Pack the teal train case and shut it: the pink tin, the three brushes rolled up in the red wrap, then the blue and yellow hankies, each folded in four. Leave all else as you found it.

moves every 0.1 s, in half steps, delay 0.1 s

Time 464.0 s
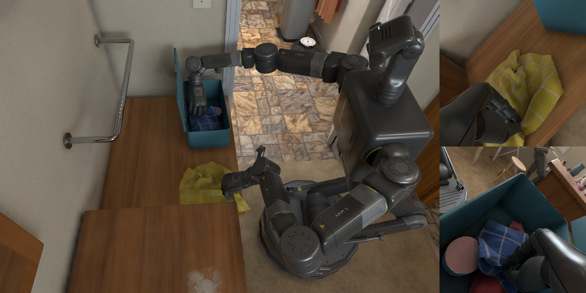C553 R491745481493600497523498403000t514537625i522551626m504552626r488547621l473549610e559681500 L525750385500600500599500488000t513460625i519448626m504450626r487453622l472451609e563680306

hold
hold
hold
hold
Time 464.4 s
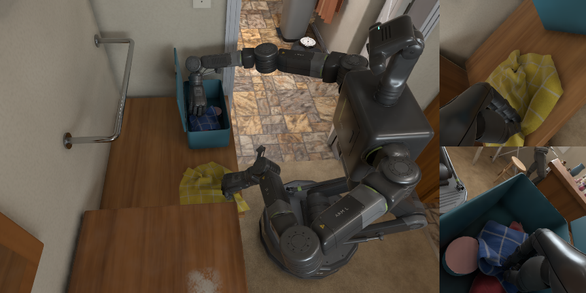C553 R491745481493600497523498403000t514537625i522551626m504552626r488547621l473549610e559681500 L525750385500600500599500488000t513460625i519448626m504450626r487453622l472451609e563680306

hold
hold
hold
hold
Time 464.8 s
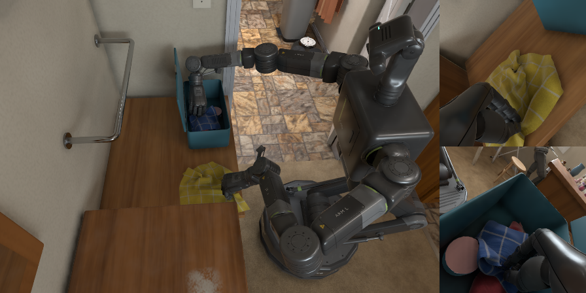C553 R491745481493600497523498403000t514537625i522551626m504552626r488547621l473549610e559681500 L525750385500600500599500488000t513460625i519448626m504450626r487453622l472451609e563680306

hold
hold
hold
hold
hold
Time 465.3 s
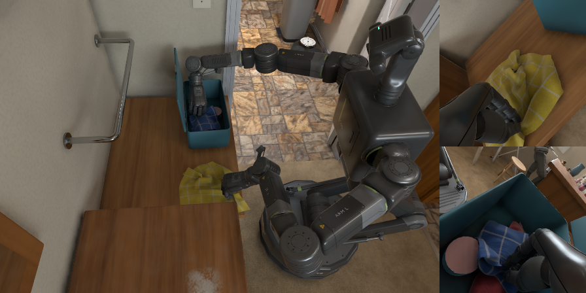C553 R491745481493600497523498403000t514537625i522551626m504552626r488547621l473549610e559681500 L525750385500600500599500488000t513460625i519448626m504450626r487453622l472451609e563680306

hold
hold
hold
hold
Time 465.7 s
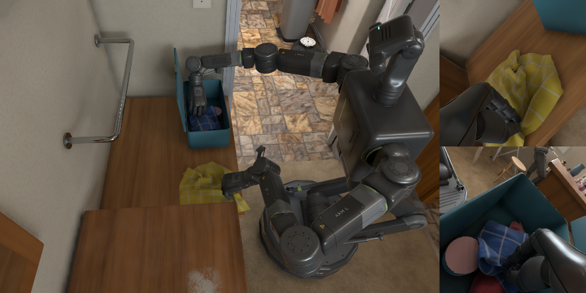C553 R491745481493600497523498403000t514537625i522551626m504552626r488547621l473549610e559681500 L525750385500600500599500488000t513460625i519448626m504450626r487453622l472451609e563680306

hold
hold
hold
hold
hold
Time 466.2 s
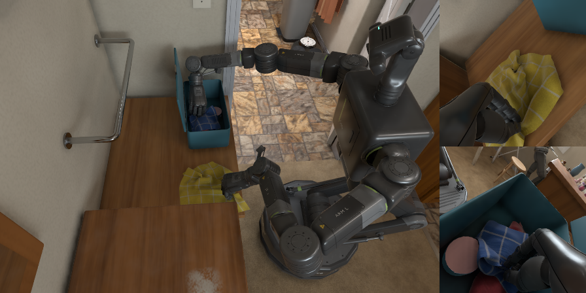C553 R491745481493600497523498403000t514537625i522551626m504552626r488547621l473549610e559681500 L525750385500600500599500488000t513460625i519448626m504450626r487453622l472451609e563680306

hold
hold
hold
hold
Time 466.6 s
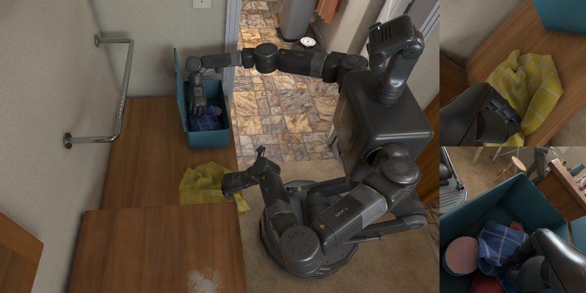C553 R491745481493600497523498403000t514537625i522551626m504552626r488547621l473549610e559681500 L525750385500600500599500488000t513460625i519448626m504450626r487453622l472451609e563680306

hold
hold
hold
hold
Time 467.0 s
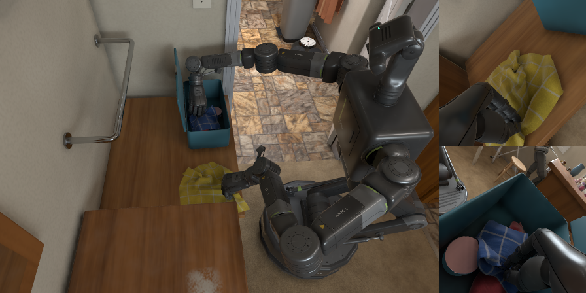C553 R491745481493600497523498403000t514537625i522551626m504552626r488547621l473549610e559681500 L525750385500600500599500488000t513460625i519448626m504450626r487453622l472451609e563680306

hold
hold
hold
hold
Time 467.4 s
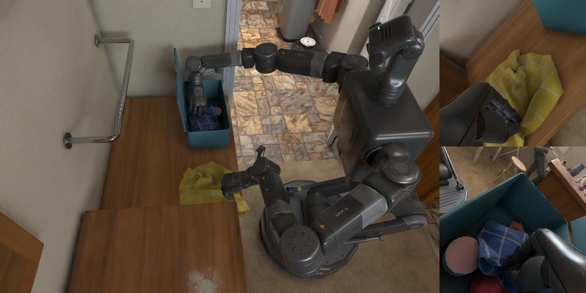C553 R491745481493600497523498403000t514537625i522551626m504552626r488547621l473549610e559681500 L525750385500600500599500488000t513460625i519448626m504450626r487453622l472451609e563680306

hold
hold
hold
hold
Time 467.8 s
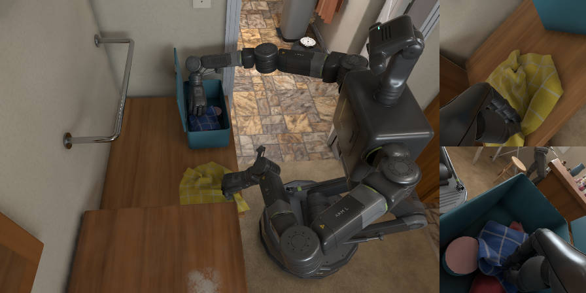C553 R491745481493600497523498403000t514537625i522551626m504552626r488547621l473549610e559681500 L525750385500600500599500488000t513460625i519448626m504450626r487453622l472451609e563680306

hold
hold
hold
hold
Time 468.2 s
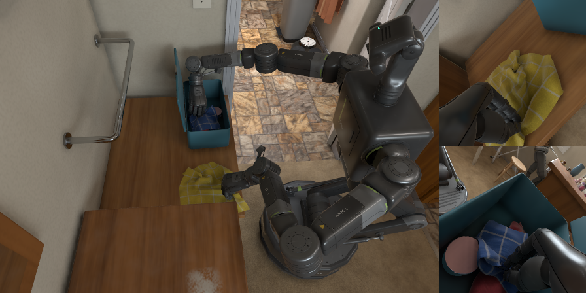C553 R491745481493600497523498403000t514537625i522551626m504552626r488547621l473549610e559681500 L525750385500600500599500488000t513460625i519448626m504450626r487453622l472451609e563680306

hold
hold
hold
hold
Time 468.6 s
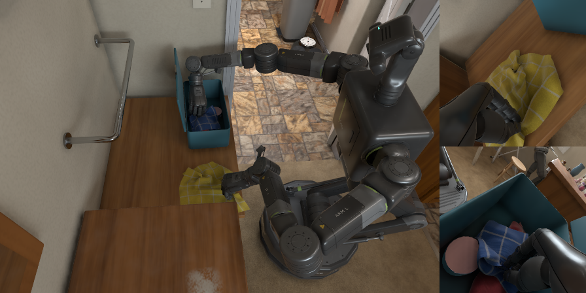C553 R491745481493600497523498403000t514537625i522551626m504552626r488547621l473549610e559681500 L525750385500600500599500488000t513460625i519448626m504450626r487453622l472451609e563680306

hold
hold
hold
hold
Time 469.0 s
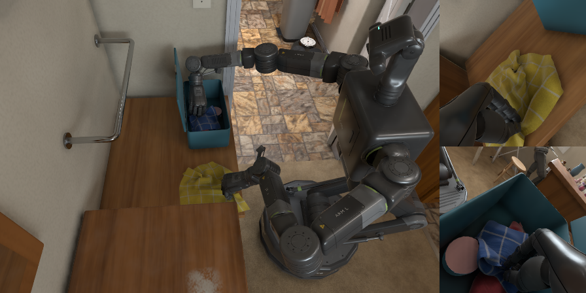C553 R491745481493600497523498403000t514537625i522551626m504552626r488547621l473549610e559681500 L525750385500600500599500488000t513460625i519448626m504450626r487453622l472451609e563680306

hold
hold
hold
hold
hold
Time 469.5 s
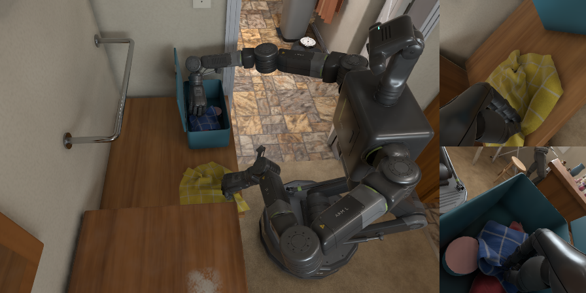C553 R491745481493600497523498403000t514537625i522551626m504552626r488547621l473549610e559681500 L525750385500600500599500488000t513460625i519448626m504450626r487453622l472451609e563680306

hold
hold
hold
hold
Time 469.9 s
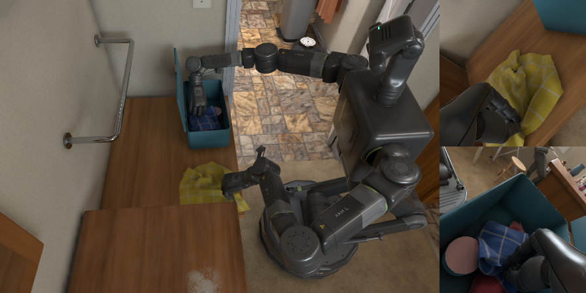C553 R491745481493600497523498403000t514537625i522551626m504552626r488547621l473549610e559681500 L525750385500600500599500488000t513460625i519448626m504450626r487453622l472451609e563680306

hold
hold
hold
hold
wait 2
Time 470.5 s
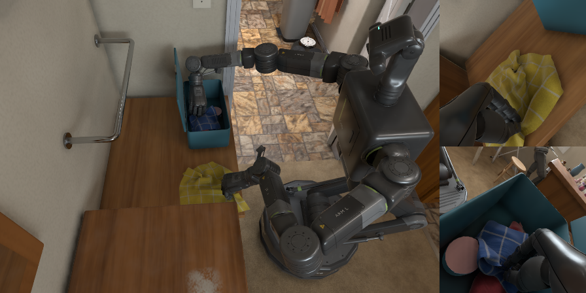C553 R491745481493600497523498403000t514537625i522551626m504552626r488547621l473549610e559681500 L525750385500600500599500488000t513460625i519448626m504450626r487453622l472451609e563680306

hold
Rt501514495
Rt499494499
Rt499494500
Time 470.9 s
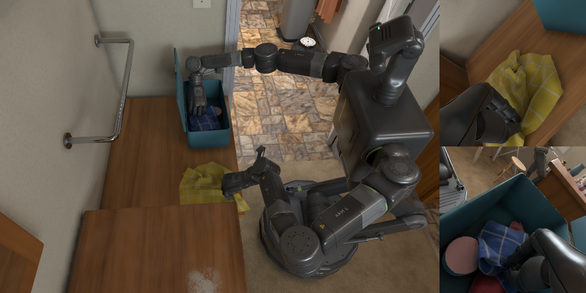C553 R491745481493600497523498403000t514536625i522550626m504551626r488547621l473549610e559681500 L525750385500600500599500488000t513460625i519448626m504450626r487453622l472451609e563680306

Rt499492500
Rt499490500i499493497
Rt499491500
Rt498490499
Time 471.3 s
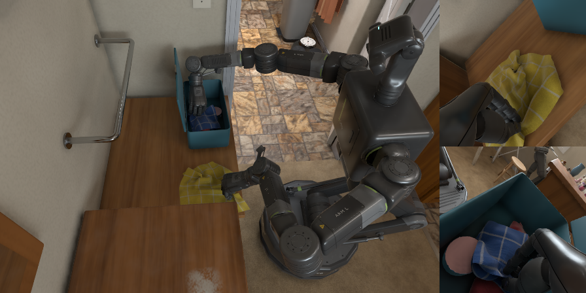C553 R491745481493600497523498403003t512524626i520539621m504544622r488547621l473549610e559681500 L525750385500600500599500488000t513460625i519448626m504450626r487453622l472451609e563680306

Rt499492499
Rt499495499
hold
hold
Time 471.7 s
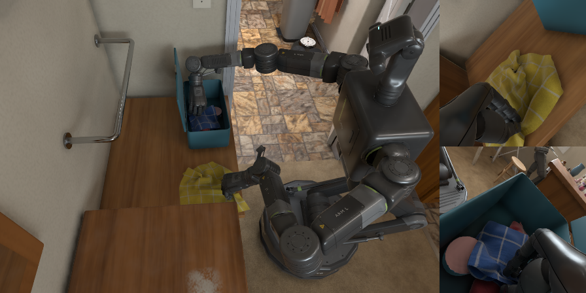C553 R491745481493600497523498403011t511515625i520537620m504544622r488547621l473549610e559681500 L525750385500600500599500488000t513460625i519448626m504450626r487453622l472451609e563680306

hold
R502494504503500499500
R502490508506500502500
R499486512511500502500
R502484516511502502500
R503482514511502502500
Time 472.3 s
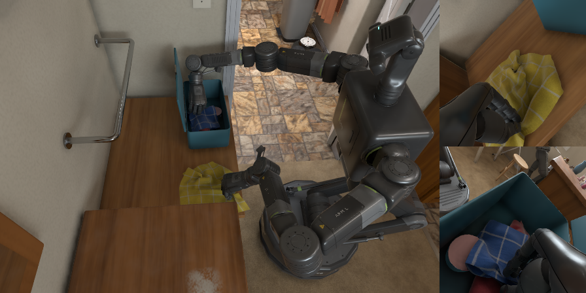C553 R490744483493600501523502403011t511515624i520537620m504544622r488547621l473549610e559680501 L525750385500600500599500488000t513460625i519448626m504450626r487453622l472451609e563680306

R503482517512502503500
R501478513512504503500
R505472511512506501500
R510460500510508500500
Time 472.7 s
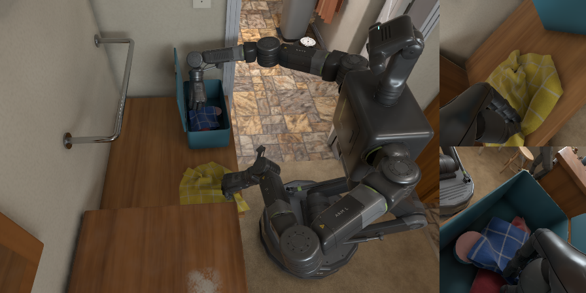C553 R490740486491599509520511403011t511515624i520537620m504544622r488547621l473549610e561676505 L525750385500600500599500488000t513460625i519448626m504450626r487453622l472451609e563680306

R516446491508508498500e515464527
R521434483507510497500e515458527
R523426480503512495500e518460524
R524424475502518494500e514464522
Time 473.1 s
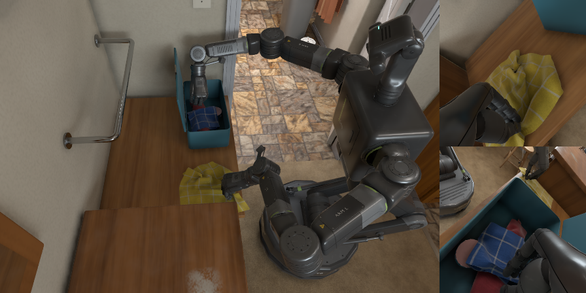C553 R493730486493598516515517403011t511515624i520537620m504544622r488547621l473549610e564669511 L525750385500600500599500488000t513460625i519448626m504450626r487453622l472451609e563680306

R523426470502522494500e518466520
R521434469501522496500e513470516
R518446474498520496500e509476511
R511470483499512497500
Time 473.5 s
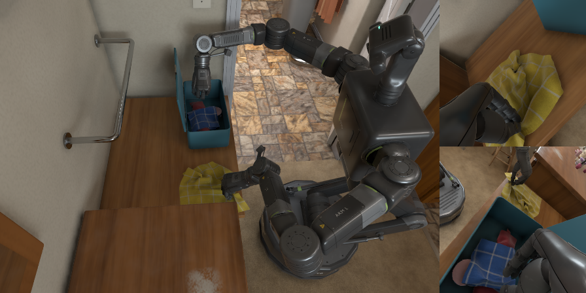C553 R497716480498598518501518402011t511515624i520537620m504544622r488547621l473549610e568662516 L525750385500600500599500488000t513460625i519448626m504450626r487453622l472451609e563680306

R504486493
hold
hold
hold
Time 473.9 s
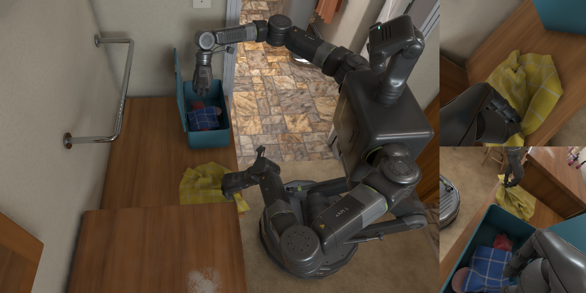C553 R498712478500598518496518402011t511515624i520537620m504544622r488547621l473549610e569660517 L525750385500600500599500488000t513460625i519448626m504450626r487453622l472451609e563680306

R505496482500508500500t504517500i501517505m500516503r500513500l499511500
R506494466500516500500t504511500i502526505m500522503r499519500l500520500
R507494451500522500500t504503500i502533504m500525503r500521500l498524500
R507494447500526500500t502490500i500530501m500520501r500518500l500521500
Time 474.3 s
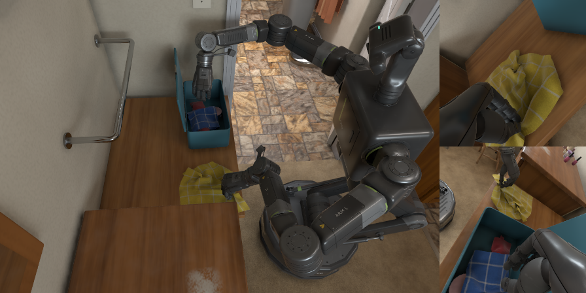C553 R499712474502598517489518402017t514526625i521554626m504561625r487561621l472563610e569660517 L525750385500600500599500488000t513460625i519448626m504450626r487453622l472451609e563680306

R509494441498530499500t501489500i499519500m500514500l500515499
R508492438500532500500i499509500m500509500r500510500
R507494437499532502500i500503499e494484491
R506494438499532502500r500504500l501501500e492480487
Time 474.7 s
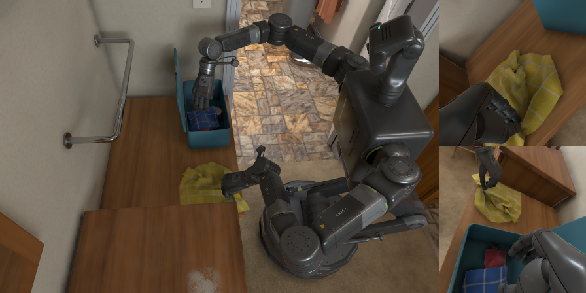C553 R500711461506598517469518407049t515515625i521578626m504578625r487577621l472581609e569659517 L525750385500600500599500488000t513460625i519448626m504450626r487453622l472451609e563680306

R505498443500532500500
R503500446500532500500
R500504447497534501500
R497504447499536502500
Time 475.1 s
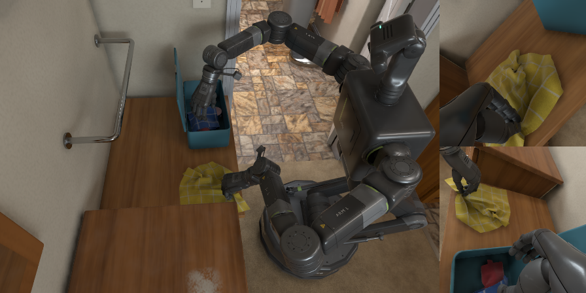C553 R501711450510598514448517417050t515514625i521579625m504579626r487579621l473582609e567655514 L525750385500600500599500488000t513460625i519448626m504450626r487453622l472451609e563680306

R494506448499538502500
R493508447499538502500e479480467
R493514447499538502500
R491514446499538502500
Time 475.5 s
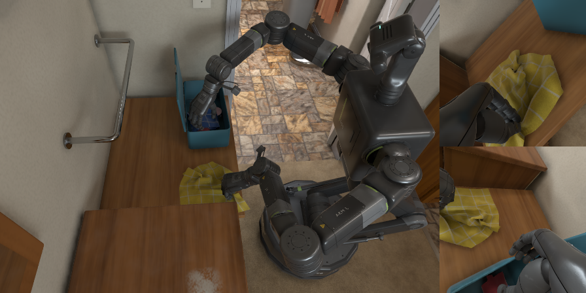C553 R499713439512599511428516433050t515514625i521579625m504579626r487580621l473582609e564652509 L525750385500600500599500488000t513460625i519448626m504450626r487453622l472451609e563680306

R491514446499536502500
R491516446500534500500
R491520446500534500500
R491524443499532502500e474498442
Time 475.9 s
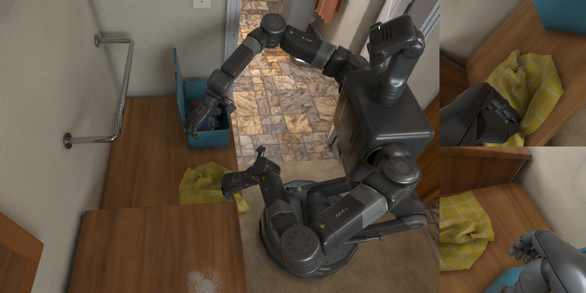C553 R497717427514599507413516454050t515514625i521579625m504579626r487580621l473582609e558650499 L525750385500600500599500488000t513460625i519448626m504450626r487453622l472451609e563680306

R488530439499530502500e473502433
R485534437499530502500
R486540439499528502500
R487544445501528503500
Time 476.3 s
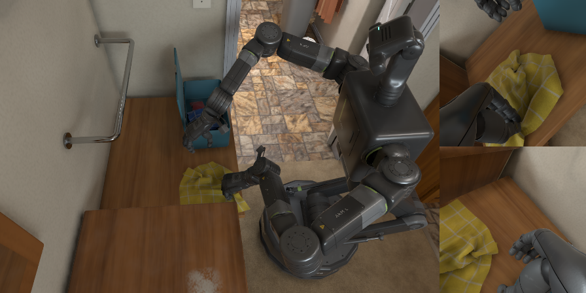C553 R494724415515599503405515474050t515514625i521579625m504579626r487580621l473582609e553651486 L525750385500600500599500488000t513460625i519448626m504450626r487453622l472451609e563681306

R490546454501526503500
R491548463501524503500
R493550471502522501500
R497556479502520501500e493532449
